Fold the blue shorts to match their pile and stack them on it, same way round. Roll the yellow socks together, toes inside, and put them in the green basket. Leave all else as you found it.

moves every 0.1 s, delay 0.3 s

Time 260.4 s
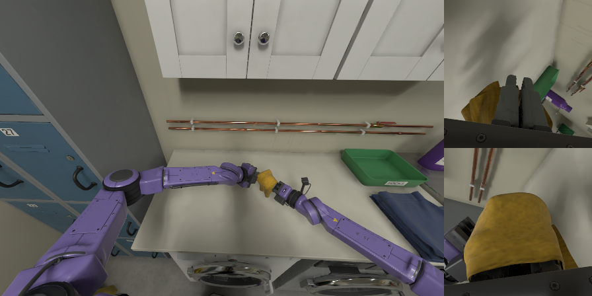C540 R546635356440521577552584518027e623604245 L545640364572556541534420549008e426593317 E511540

hold
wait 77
R499500499500499500490
R499500499500499500490
R499500499500500500497
R499500500
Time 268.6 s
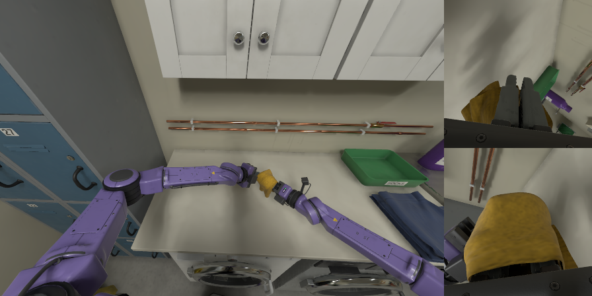C540 R546635356440521577552584518027e623604245 L545640364572556541534420549008e426593317 E511540

hold
hold
hold
hold
hold
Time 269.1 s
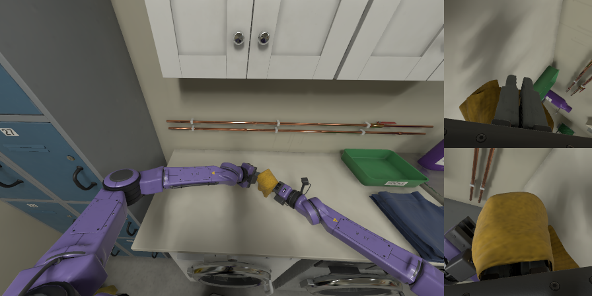C540 R546635356440521577552584518013e623604245 L545639364572556541534420549007e426593317 E511540

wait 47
R501500498
R502499496
R503499494
R504498494
R504499494
R504499494
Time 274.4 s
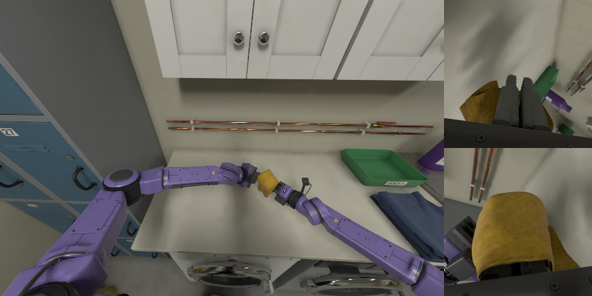C540 R547635355440521577552584518013e624604244 L545639364572556541534420549007e426593317 E511540

hold
hold
hold
R501500498499499500504
hold
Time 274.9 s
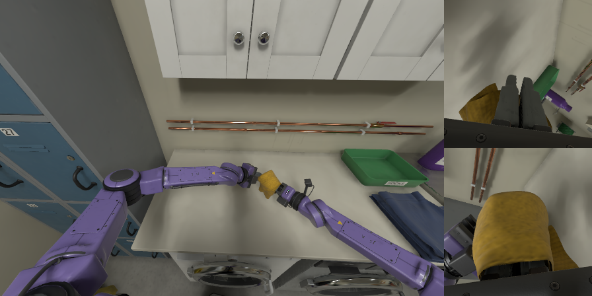C540 R548635353440520578552584518012e625603242 L545639364572556541534420549007e427593317 E511540

hold
R500500498500500500500
hold
hold
hold
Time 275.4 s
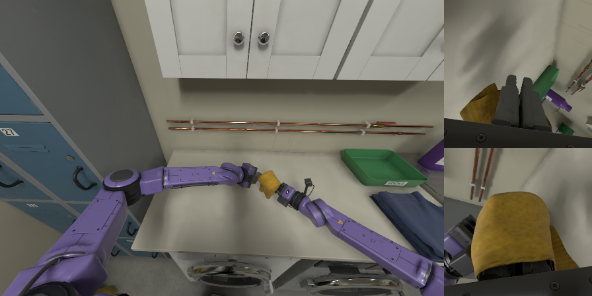C540 R548635353440521577552584518015e625602243 L545639363572556541534420549007e427593317 E511540

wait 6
R498501500500499500497
R496502503
R494502506
R494502507
R495501505
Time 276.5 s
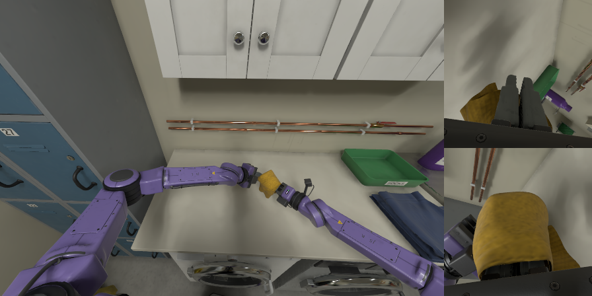C540 R547635354440521577552584518012e625602243 L545639364572556541534420549007e426593317 E511540

hold
hold
hold
L501500500500500500540
L501500500500500500540
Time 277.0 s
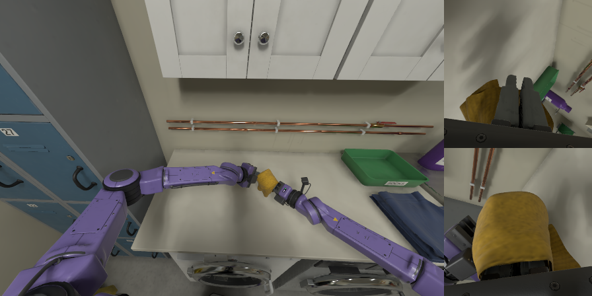C540 R546635356440521577552584518012e624603245 L545639364572556541534420549007e426593317 E511540

L500500500500500500540
L499500500500500500540
L499500500500500500532
L500500500
hold
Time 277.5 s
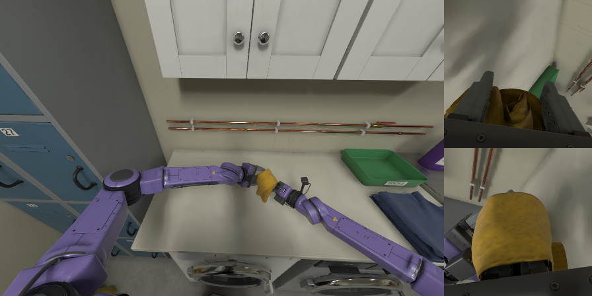C540 R546635356440521577552584518012e624603245 L545639364572556541534420549088e427593317 E511540

hold
hold
hold
hold
hold
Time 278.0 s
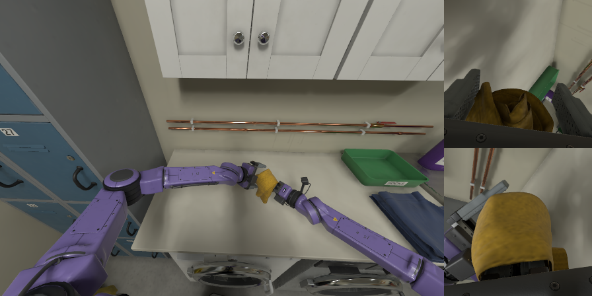C540 R546635356440521577552584518012e624603245 L545639364572556541534420549094e427593317 E511540

hold
hold
hold
hold
hold
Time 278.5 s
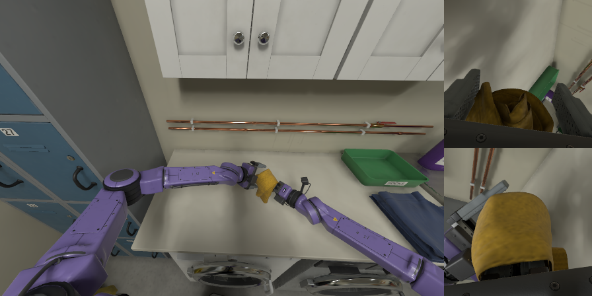C540 R546635356440521577552584518012e624603245 L545639364572556541534420549094e427593317 E511540

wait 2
R500500500498501503500
R500500500495502506500
R500500500492503510500 L501500500
R500500500490504513500
R500500500488504515500 L502499501
R500500500488504515500
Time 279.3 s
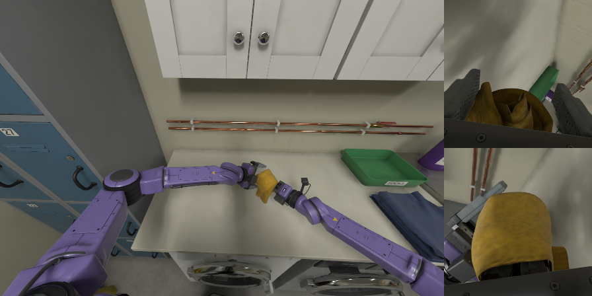C540 R546635356440521577547587513012e623603245 L545639364572556541534420549094e427593317 E511540

R500499500488504515500
R500500500488504515500 L501500501
R500500499488504515500
R500500500488504515500 L502499501500501499500
R500500500488504515500
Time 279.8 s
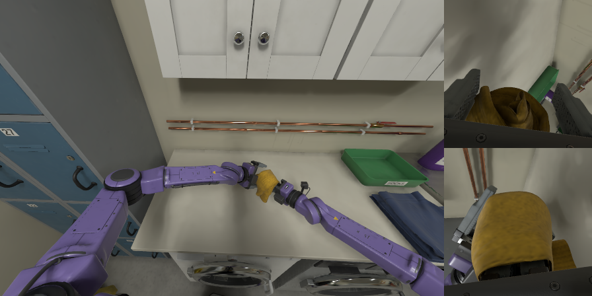C540 R546635356440521577528596496012e623603245 L545639364572556541534420549094e427593317 E511540

R500500500488504515500
R500500500488504515500 L501499500
R500500500488504515500 L501499501
R500500500490504513500
R500500500492503510500 L501500501
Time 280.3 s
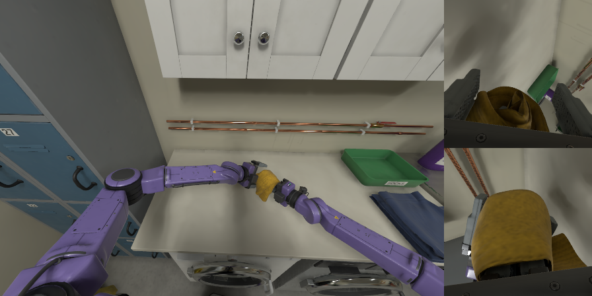C540 R546635356440521577504597476012e624603245 L546639365573556541534420549094e428593317 E511540

hold
hold
hold
R500500500500500500500
hold
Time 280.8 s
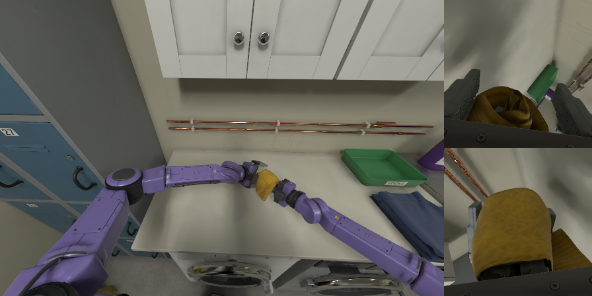C540 R546635356440521577487593465012e623604245 L546639365573555541534420549094e428593317 E511540

hold
L503501497501499499500
L506501495502499498500
L508501493502499497500
L508501493502499497500
hold
L503500497501500499500
hold
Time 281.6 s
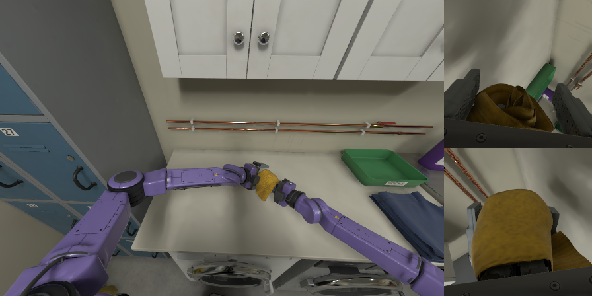C540 R546636356440521577487593465012e623603245 L549639363574553543531418548094e429596316 E511540

hold
L500500500
hold
L500500500500500500490
L500500500500500500490
L500500500500500500490
L500500500500500500490
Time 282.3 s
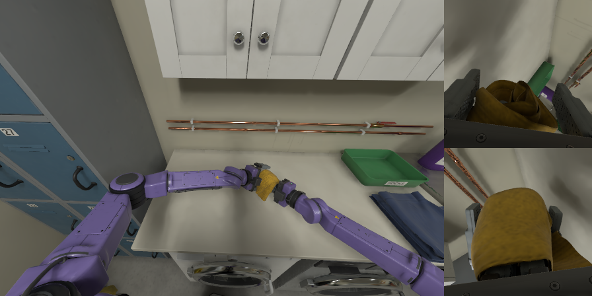C540 R546636356440521577487593465012e623603245 L550639363574551543530417547094e429597316 E511540

L500500500500500500490
L500500500500500500490
L499500500500500500490
L500499500500500500490
L500498500500500500490
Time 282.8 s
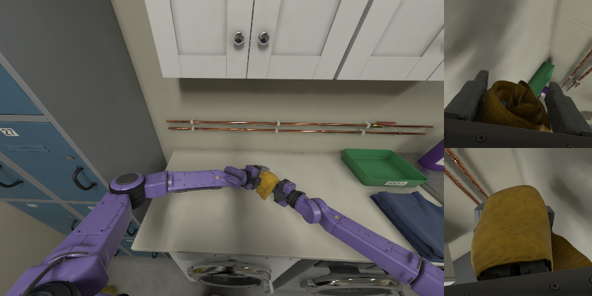C540 R546635356440521577487593465012e623603245 L549639363574552543530417547064e429597316 E511540

L501498500500500500490
L501498500500500499490
L501498500500500499490
L502498499500500499490
L502498499499500500490
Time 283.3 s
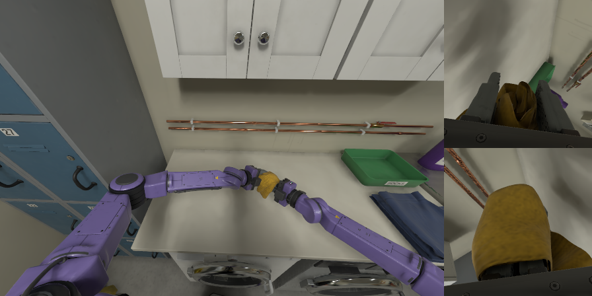C540 R546635356440520577486593465010e624603245 L549640363574552543531417546039e429597316 E511540

L502498498499500500490
L502499498499500500490
L502499497500500500490
L502499497500500500490
R498500501 L502499497500500500493
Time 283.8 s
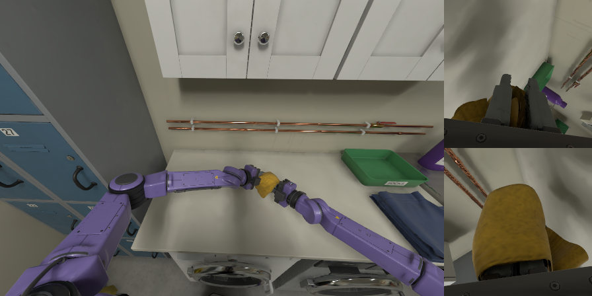C540 R546635356440521577487593465011e624603245 L549640363574551543530417547020e429597316 E511540

L503499497499500500493
L503499498499500500494
L503499498499500500494
L503499498500500500494
hold
